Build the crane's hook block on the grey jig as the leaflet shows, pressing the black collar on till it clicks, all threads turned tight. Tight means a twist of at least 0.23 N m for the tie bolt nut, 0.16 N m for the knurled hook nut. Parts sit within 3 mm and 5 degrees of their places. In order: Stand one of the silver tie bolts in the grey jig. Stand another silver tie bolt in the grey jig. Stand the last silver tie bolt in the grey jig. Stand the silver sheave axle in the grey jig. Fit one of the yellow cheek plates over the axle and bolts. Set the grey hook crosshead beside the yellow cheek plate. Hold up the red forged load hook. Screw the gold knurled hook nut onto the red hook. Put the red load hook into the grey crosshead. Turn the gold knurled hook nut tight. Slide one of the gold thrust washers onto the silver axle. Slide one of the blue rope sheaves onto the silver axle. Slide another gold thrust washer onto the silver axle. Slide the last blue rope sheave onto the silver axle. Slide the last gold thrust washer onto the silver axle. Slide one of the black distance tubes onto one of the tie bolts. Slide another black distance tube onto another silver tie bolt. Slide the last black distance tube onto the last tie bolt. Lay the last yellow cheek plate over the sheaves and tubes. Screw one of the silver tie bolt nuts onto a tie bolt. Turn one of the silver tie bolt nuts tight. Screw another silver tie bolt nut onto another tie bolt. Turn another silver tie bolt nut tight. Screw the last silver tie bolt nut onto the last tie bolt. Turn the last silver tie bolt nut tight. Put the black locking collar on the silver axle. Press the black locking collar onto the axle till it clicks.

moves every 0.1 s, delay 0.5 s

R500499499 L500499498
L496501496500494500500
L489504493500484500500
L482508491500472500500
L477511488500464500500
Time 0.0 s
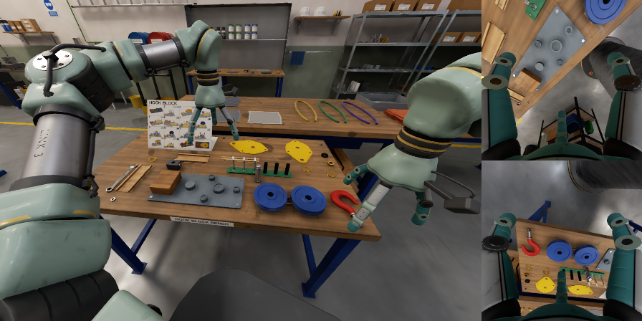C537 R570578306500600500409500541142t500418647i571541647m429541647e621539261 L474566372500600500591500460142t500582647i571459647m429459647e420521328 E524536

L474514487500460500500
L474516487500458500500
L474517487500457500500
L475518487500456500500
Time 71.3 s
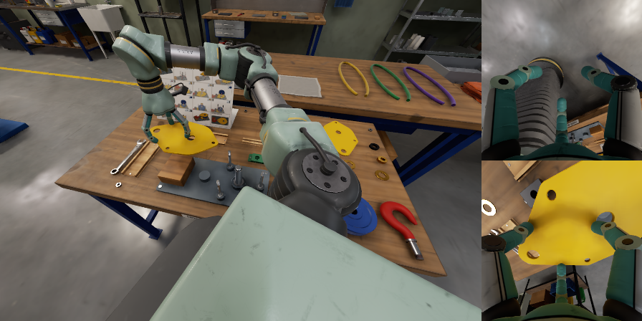C550 R435596354500600499526500404099t500444646i551529647m450528646e504549365 L362581192500600500407500537069t500543646i537479646m463479646e394538131 E442550

R484515487500499498500e478508493
R486518488e481511494
R487518489500499498500e484511494
R490518491e485512494
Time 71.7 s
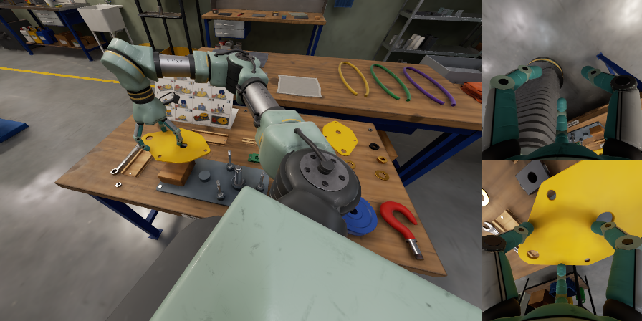C550 R430600350500600500528500404099t500444646i551529647m450528646e499551364 L362581192500600500407500537069t500543646i537479646m463479646e395538131 E442550

R493518493500498498500e488512495
R497512495e491508496
Re495503498
hold
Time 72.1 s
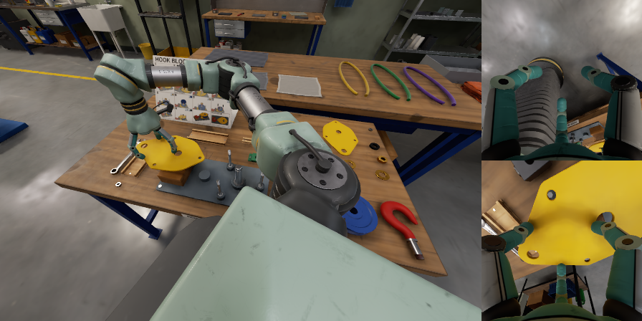C550 R425606347500600500529500404099t500444646i551529647m450528646e494555363 L362581192500600500407500537069t500543646i537479646m463479646e395538131 E442550

hold
hold
hold
hold
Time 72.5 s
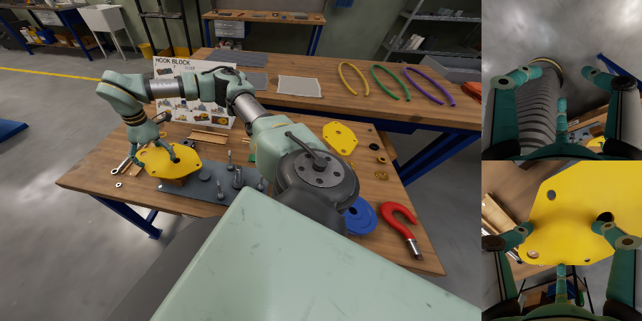C550 R422614345500600500530500405099t500444646i551529647m450528646e491560362 L362582192500600500407500537069t500543646i537479646m463479646e395538131 E442550

R502495500 L502498499
R502495501 L503497499
R503495501
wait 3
R501499499
R500503498
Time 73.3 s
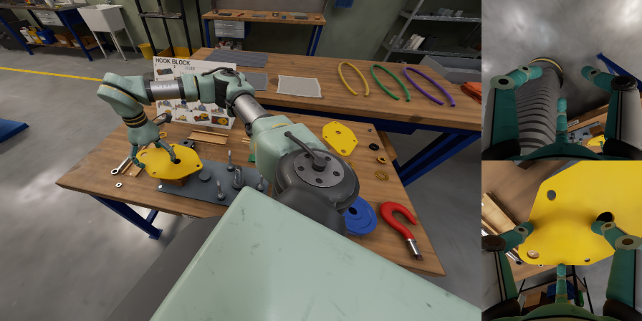C550 R422614345500600500530500405099t500444646i551529647m450528646e491561362 L362582192500600500407500537069t500543646i537479646m463479646e395538131 E442550

hold
R501500498
hold
hold
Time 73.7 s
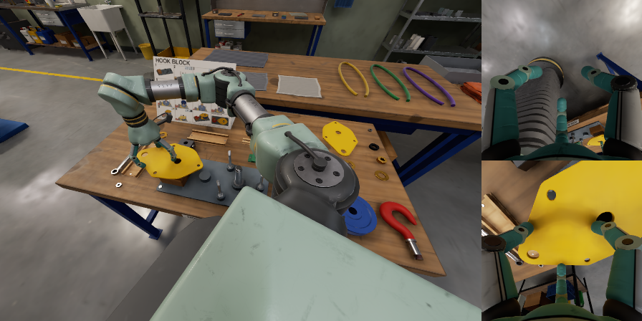C550 R422614345500600500530500405099t500444646i551529647m450528646e491561362 L362581192500600500407500537069t500543646i537479646m463479646e395538131 E442550

hold
R502498499
R502501499499499497500
R502505499
